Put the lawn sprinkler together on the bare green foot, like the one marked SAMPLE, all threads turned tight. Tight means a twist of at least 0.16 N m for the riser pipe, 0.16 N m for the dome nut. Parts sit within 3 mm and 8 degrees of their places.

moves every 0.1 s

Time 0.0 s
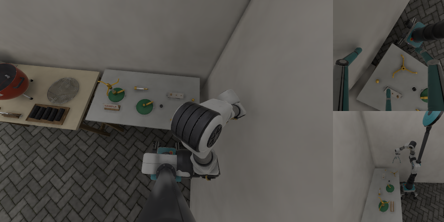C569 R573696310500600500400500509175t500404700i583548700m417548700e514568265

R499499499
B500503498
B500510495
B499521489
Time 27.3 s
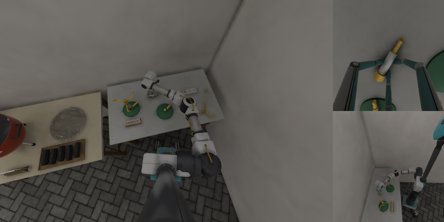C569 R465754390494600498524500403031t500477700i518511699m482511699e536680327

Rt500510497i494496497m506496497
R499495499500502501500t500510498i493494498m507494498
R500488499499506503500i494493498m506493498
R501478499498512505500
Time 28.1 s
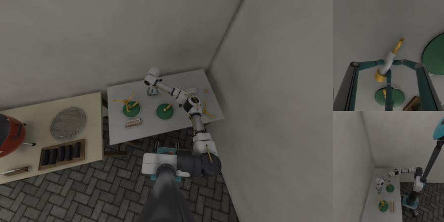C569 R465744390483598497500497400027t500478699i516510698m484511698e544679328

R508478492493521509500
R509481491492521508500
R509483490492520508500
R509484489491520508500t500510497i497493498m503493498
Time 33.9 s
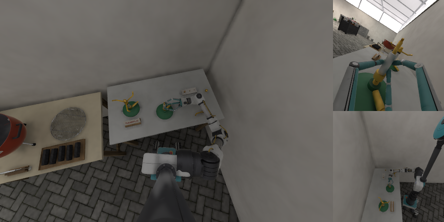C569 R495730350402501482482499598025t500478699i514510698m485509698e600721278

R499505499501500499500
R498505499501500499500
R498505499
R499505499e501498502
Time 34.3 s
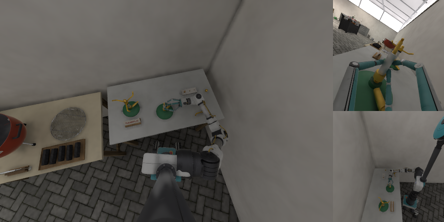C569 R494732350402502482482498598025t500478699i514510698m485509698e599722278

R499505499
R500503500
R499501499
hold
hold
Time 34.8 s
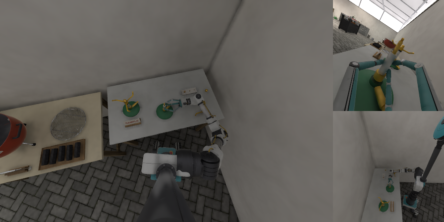C569 R495734350402502482482498598025t500477699i514510698m485509698e599721278

Rt500506499i500496500m500497500
R499499499500500499500t500499500i499500500m499500500
Ri501500500m499500500
R499499499501500497500t500499500i502500500m498500500
R499497499502500494500t500498500i503501500m497501500
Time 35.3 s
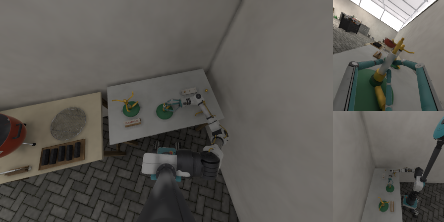C569 R495734350402504482482498598029t500475699i515511698m484510698e600721278

R499495498503500489500t500497500i503501500m497501500
R498492498503500484500t500492500i511505501m490505501
R498490499504500480500t500491500i513506501m488506501
R498490499505500477500m490505501
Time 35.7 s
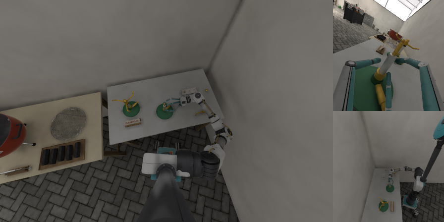C569 R494733350405524482481499598052t500466700i527516699m473516699e604715280

R497490499506500476500i505502501
R497490498506500476500
R496490498505500476500
R496490498505501476500
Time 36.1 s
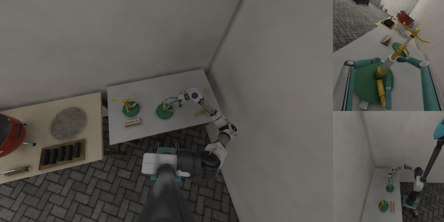C569 R494732350416551484481499598057t500465700i531518700m470517699e609706286

R496490498505501476500
R495490498506500476500
R495490497506500476500
R494491497505500476500
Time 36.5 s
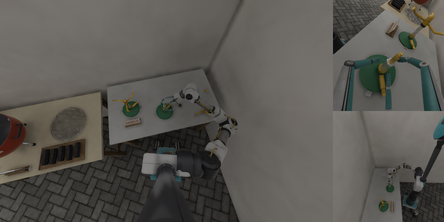C569 R494730349434574488481499598057t500465700i531518700m470517699e607697295

R494492497505500476500t500503500i497498500m502499501
R494492497505500476500t500505500i495497500m504498501
R494492497506500476500t500505500m504497500
R494492496506500476500t500505500i495497500m505497500
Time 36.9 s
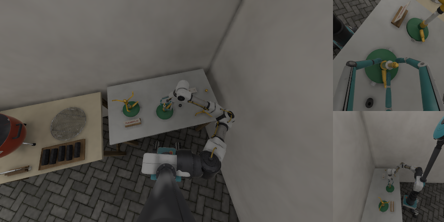C569 R494729349458590492480499598047t500470700i526515700m474515700e600689306

R493493496505500476500t500503499i496498499m504498499
R493493496505500476500t500507499i491495498m509495498
R493493497505500476500t500501500i498499500m502499500e465473528
R493494497505500478500t500505499i494497499m506497499e467467526
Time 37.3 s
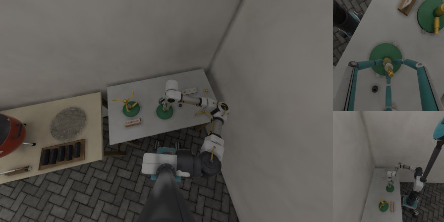C569 R494728348482598496480500598033t500476699i519511698m481511699e589681317

R494494497505496480500t500501501i501500501m499500501e471458523
R496496497504479487500t500502500i498499500m502498500e485456515
R498497498503459494500t500506499i493496498m508495498e494465508
R500499499501444498500t500500501i501501500m499501500
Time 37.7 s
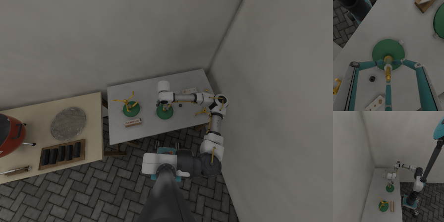C569 R495727348500600500452500588023t500481698i514509698m484508698e582667323

R500499499500438500500t500498501i504502501
R499499499499437500500i506503502m495504502
R498499499500437500500i502501501m498501501
R498499499500437500500
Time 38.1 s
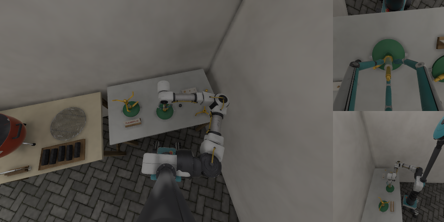C569 R495727348500600500405500530033t500477700i520512700m480512700e582665323

R499499499500437500500
R499499499500437500500
R499499499500437500500e501494500
R499499499500437500500
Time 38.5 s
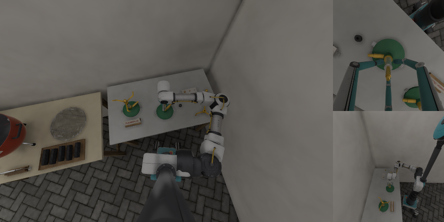C569 R495727348500600500406500465033t500477700i520512700m480512700e582664323

R499499499500437500500
R499499499500437500500
R499499499500437500500
R499499499500437500500
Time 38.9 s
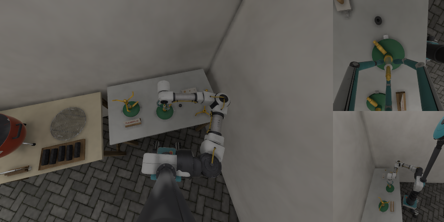C569 R495727348500600500465500406033t500477700i520512700m480512700e582663323

R499499499500437500500
R499499499500437500500
R499499499501437500500e501495500
R499499499501437500500
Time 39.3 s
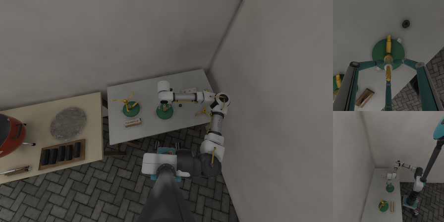C569 R495727348500600500540500408033t500477700i520512700m480512700e582662324

R499499499500437500500t500503500i497498500m503498500
R499499499500437500500t500505500i495497500m505497500
R499499499500440500500t500505500i495497500m505497500
R499499499500457500500t500505500i495497500m505497500
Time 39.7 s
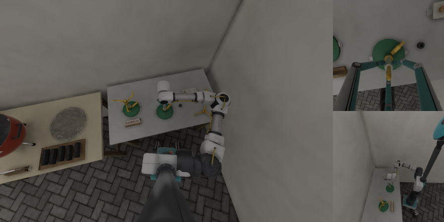C569 R495727348500600500591500459023t500483700i516509700m485509700e582661324

R499499499500477500500t500503499i495497498m505497498
Rt500507497i490494496m509495496
R499499499500498500500i491493496m510496496
R499499499
Rm509497497
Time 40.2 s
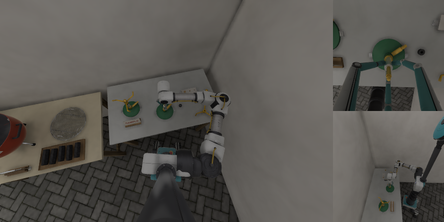C569 R495727348500600500596500471019t500484699i514509699m486507699e582661323

hold
R499499499500504500500i492493497
R499499499500522500500
R499499499500544500500
R499499499500559500500e502501499
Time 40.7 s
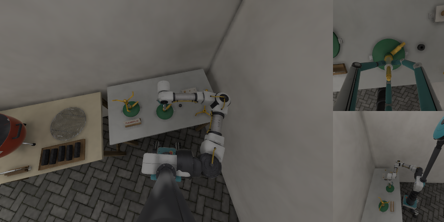C569 R495727348500600500587500450020t500484699i515507699m487509699e583662324

R499499500500565500500
R499499500500566500500i489497496m507494497
R499499500500567499500
R499499499500567499500
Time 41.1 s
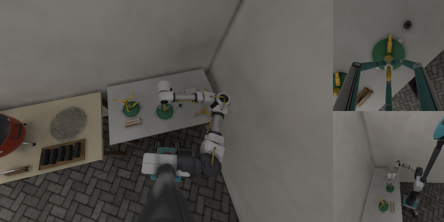C569 R495727348500600500525500403019t500484699i515508699m487508699e583663324

R499499499500567499500e501500500
R499499499500567500500
R499499499500567500500t500507498m508493497
R499499499500567500500i489496497
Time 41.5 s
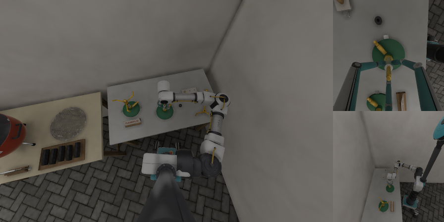C569 R495727348500600500448500415019t500484699i515508699m487508699e582663323

R499499499500567500500i488496496
R499499499500567499500
R499499499500566499500t500508498m509493497
R499499499500566500500i487495496m509492496e501501499
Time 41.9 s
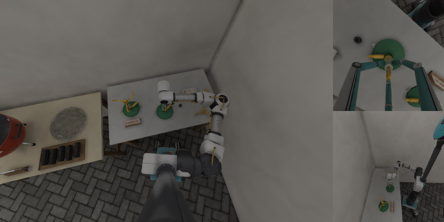C569 R495727348500600500402500479019t500484699i515508699m487508699e582664323

R499499499500567500500
R499499498500567500500
R499499499500567500500
R499499499500567500500t500509498m511492496
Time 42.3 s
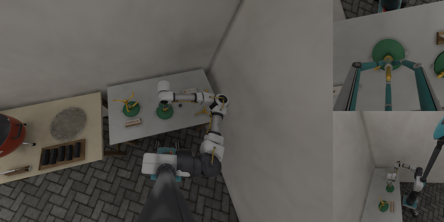C569 R495727348500600500417500556019t500484699i514508699m486507699e582666323

R499499499500567500500t500509497i487495495
R499499499500567500500
R498499499500567499500i486494495e500502500
R498499499500567499500
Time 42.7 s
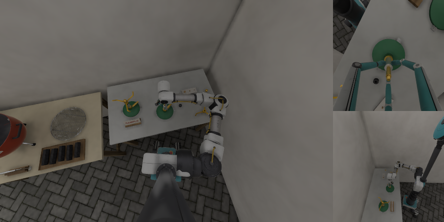C569 R495728348500600500483500599019t500484699i514508699m486508699e582667323

R499499499501567500500
R499499499501566500500
R499498499501566500500
R499499499500567500500e501504499
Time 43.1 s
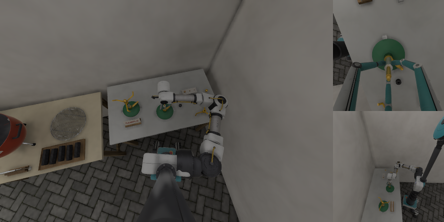C569 R495727348500600500551500586019t500484699i514508699m486508699e581669323

R499499499500564500500t500507498i490496497m509494497
R499499499500545500500t500502499i497499499m503498499
R499499499500520500500t500499500i501500500m499500500
R499499499500486500500t500499500i501501500m499500500
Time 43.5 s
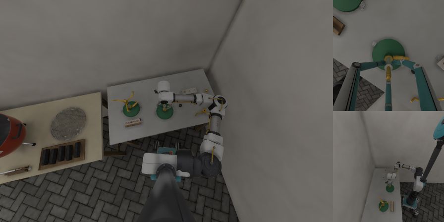C569 R495727348500600500594500535021t500483699i515508699m485509699e581670323

R499499499500459500500t500498500i501501500m498500500
R499499499500441500500t500498500i502501500m498501500
R499499499500435500500t500497500i503501500m498502500
R499499499500434500500i503501500m497502500e503493500
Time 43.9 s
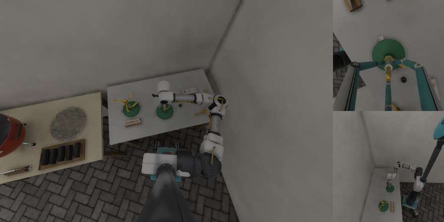C569 R495727348500600500559500581027t500480699i517510699m483509699e582669323

R499499499501433500500t500498500i502501500
R499498499501433500500t500498501i501501500
R499499499500433500500m499501500
R499499499500433499500
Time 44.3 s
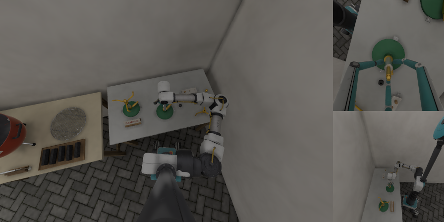C569 R495727348500600500482500598032t500477700i519511699m480511699e582667323

R499499500500433499500
R499499499500433500500
R499499499500433500500e502495500
R499499499500433500500
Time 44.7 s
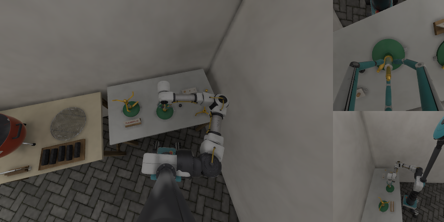C569 R495727348500600500416500555033t500477700i519511699m480511699e582666323

R499499499500433500500
R499499499500434500500
R499499499500434499500
R499499499500433499500e501495500
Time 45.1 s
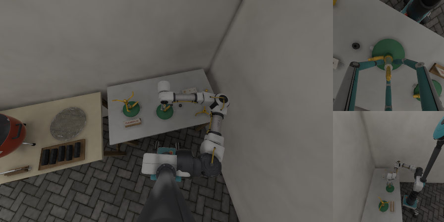C569 R495727348500600500403500478033t500477700i519511699m480511699e582664323

R499499499500433500500
R499499499500433500500
R499499499500433500500
R499499499501433500500
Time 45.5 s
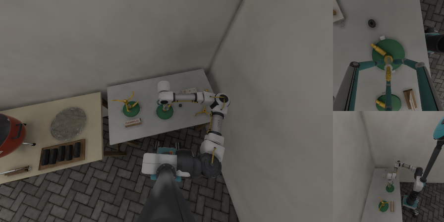C569 R495727348500600500449500414033t500477700i519511699m480511699e582663323

R498499499500433500500t500503500i498499500m502499500
R499499499500433500500t500506500i496498500m504498500e501494500
R499499499500437500500i496498500m504498500
R499499500501455500500t500505500i496498500m504498500
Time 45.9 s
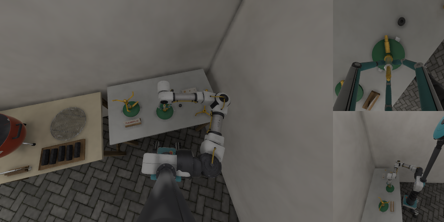C569 R495727348500600500526500404024t500482700i516509699m483510699e582662324

R499499499500476500500i497498500m504498500
Rt500504498i496497498m504498498
R499499499500498500500t500508496i491494496m509495496
Rt500508497
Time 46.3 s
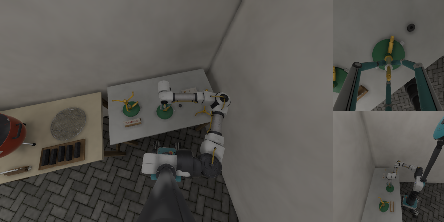C569 R495727348500600500546500411020t500484699i514509699m486508699e583661323

hold
hold
R499499499500521500500t500508498i491494497m509495497
R499499499500542500500
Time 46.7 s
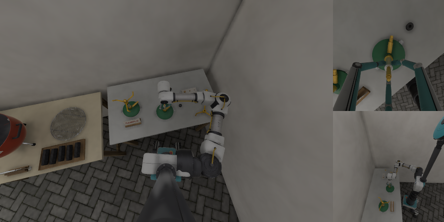C569 R495727348500600500535500406019t500485699i515508699m486509699e583662323

R499499499500558500500
R499499499500562500500i489495497m508493497
R499499499500563500500
R499499498500563500500e502501499
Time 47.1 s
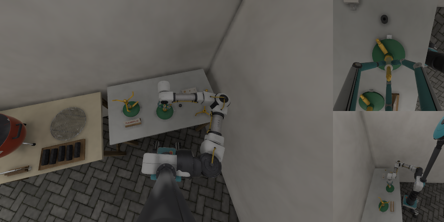C569 R495728348500600500462500407019t500485699i515508699m486509699e583663323

R499499499500563500500t500507498i491497497m506494498
R499499499500563500500
R499499499500563500500
R499499499500563500500
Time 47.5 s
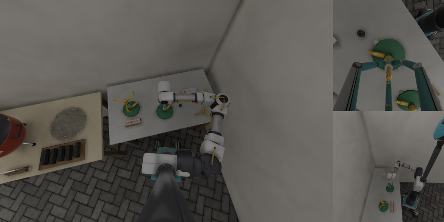C569 R495728348500600500413500451020t500485699i515508699m486509699e583664323

R499499499500563500500
R498499499500563500500e500502500
R498499499500563500500
R499499499500563500500
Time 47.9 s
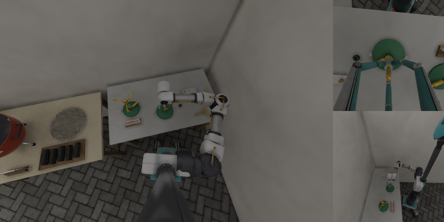C569 R495728348500600500406500533019t500484699i514508699m486509699e582665323

R499499499500563500500
R499499499500562500500i490498497m506493497
R499499499500562500500
R499499499500563500500e501502499
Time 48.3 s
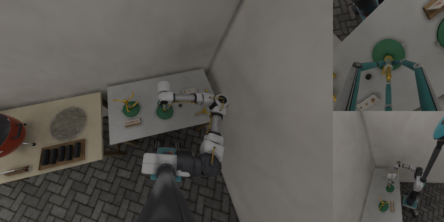C569 R495728348500600500454500589020t500484699i514509699m486508699e582667323

R499499500500563500500
R499499500500563500500
R499499500500563500500
R499499499500563500500
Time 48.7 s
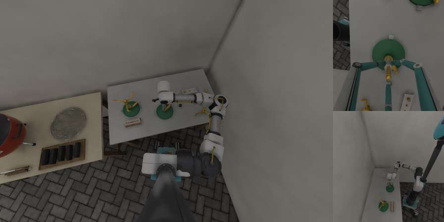C569 R495728348500600500528500596019t500484699i514509699m486508699e582668323

R499499499500563500500
R499499499501563500500t500508498i490496497m508494497e501503499
R499499499500563500500
R499499499500560500500t500506498i492497497m507495497
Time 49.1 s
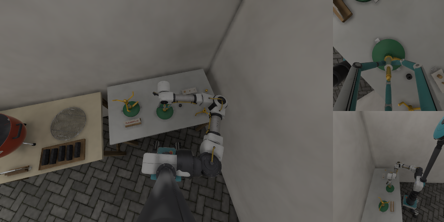C569 R495728348500600500586500550019t500484699i514508699m486508699e582669323

R499499499500543500500t500502499i497499499m502498499
R499499499500519500500t500499500i500501500m499500500
R499498499500485499500t500499500i501501500m499500500
R499499499500458499500t500498500i501501500m498500500
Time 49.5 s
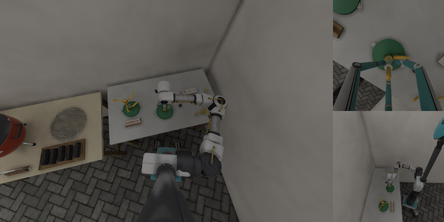C569 R495728348500600500595500531022t500483699i515509699m484509699e582670323

R499499499500441499500t500498500i502501500m498501500e502493501
R499499499500434500500t500497500i503502500m497502500
R500499499500433500500t500496500
R499499499500433500500i502501500
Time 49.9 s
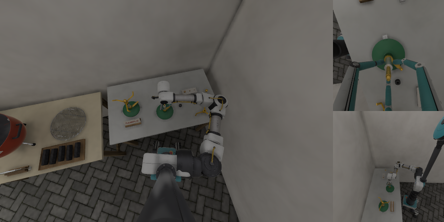C569 R495728348500600500540500592030t500478699i518511699m481511699e582668323

R499499499500433500500
R499499499500432500500i501500500
R499499499500432500500e502493500
R499499499500433500500m499501500
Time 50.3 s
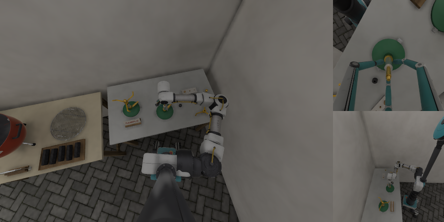C569 R495728348500600500460500592032t500478699i519511699m481511699e582667323

R499499499500433500500
R499499499500433500500
R499499499500432499500
R499499499500432499500
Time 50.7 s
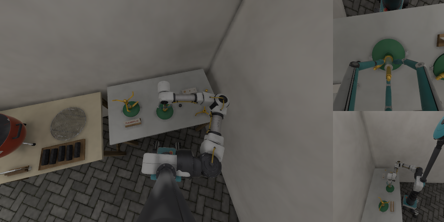C569 R495728348500600500406500534032t500478699i519511699m480512699e582665323

R499499499500433499500
R499499499500433500500
R499499499500433500500e502494500
R499499499500432500500
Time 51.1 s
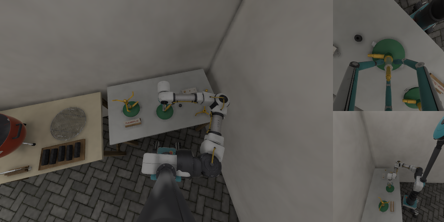C569 R495728348500600500411500455032t500478699i519511699m480512699e582664323

R499499499500432499500
R499499499500433500500
R499499499500433500500
R499499499500433500500
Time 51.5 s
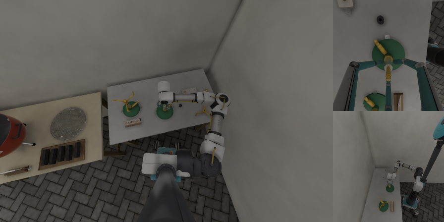C569 R495728348500600500472500404032t500478699i519511699m480512699e583663323

R499499499500432500500
R499499499500433500500e500495500
R499499499500433500500
R499499500500433500500t500502500i498499500m501499500
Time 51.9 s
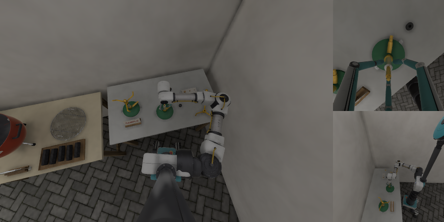C569 R495728348500600500550500414032t500478699i519511699m480511699e583662324

R499499499500432500500t500504500i496498500m503498500
R499499499500436500500t500504500
R499499499501454500500t500504500i496498500m503498500
R499499499501476500500t500504500i496498500m503498500
